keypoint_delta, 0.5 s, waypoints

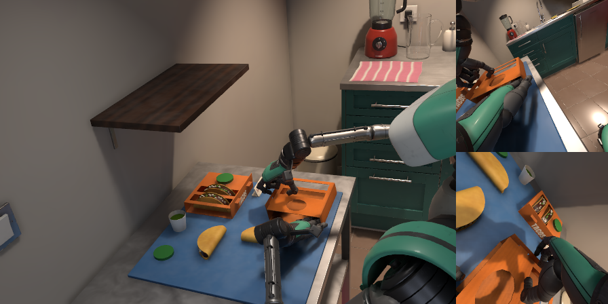R 70 777 1185, 20 96 19, -92 12 38, 31, tips 16 15 107, 16 78 107, 6 44 75, -10 40 66, -22 39 60. L 131 841 982, 30 95 7, -35 17 -92, 30, tips 56 -104 74, 27 -144 97, 4 -153 102, -18 -145 97, -40 -123 86. Base. Camera 827, -5 46 89, 99 12 0

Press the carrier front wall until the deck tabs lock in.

R498470482498499500498499500t500500499i500500500m500500501r501500500l500500500 L498509503502497493499503485t500500500i500500500m500502503r496516514l499500499 B500500500
